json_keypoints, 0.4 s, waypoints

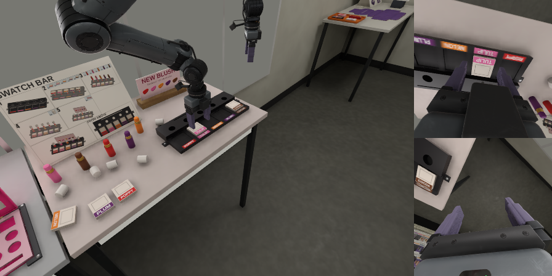R 301 -255 181, 0 0 -100, 71 -71 0, 94. L 191 182 73, 0 -1 -100, -1 100 -1, 70. Base. Camera -345 612 598, 56 -49 -67, -68 -73 -4
{"right": {"points": [301.5, -255.1, 300.6, 260.8, -214.7, 180.8, 341.5, -295.2, 180.5]}, "left": {"points": [190.7, 182.7, 192.7, 190.6, 227.0, 72.4, 191.5, 137.0, 73.0]}, "base": [0.0, 0.0, 0.000]}

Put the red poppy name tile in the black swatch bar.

{"right": {"points": [301.7, -254.9, 300.7, 261.0, -214.6, 180.8, 341.6, -295.2, 180.6]}, "left": {"points": [176.1, 328.7, 195.2, 175.8, 372.7, 74.8, 176.8, 282.6, 75.6]}, "base": [-0.1, 0.0, 0.000]}
